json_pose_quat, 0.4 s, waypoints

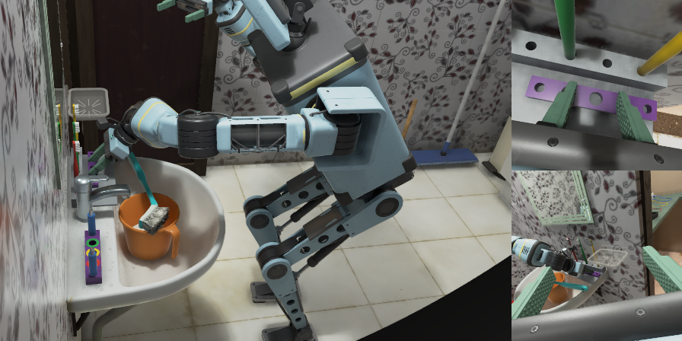R 412 -411 328, 75 66 -7, 66 -75 -2, 110. L 666 -24 24, 67 3 -74, 4 -100 0, 49. Base. Camera 608 1329 1027, -24 -77 -59, -97 21 12
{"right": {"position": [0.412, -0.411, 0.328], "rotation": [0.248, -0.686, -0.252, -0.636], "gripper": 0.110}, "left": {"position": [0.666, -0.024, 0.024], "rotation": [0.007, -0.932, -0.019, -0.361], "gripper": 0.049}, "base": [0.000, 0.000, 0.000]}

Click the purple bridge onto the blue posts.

{"right": {"position": [0.413, -0.411, 0.328]}, "left": {"position": [0.642, -0.018, 0.069], "rotation": [0.008, -0.934, -0.018, -0.357], "gripper": 0.043}}
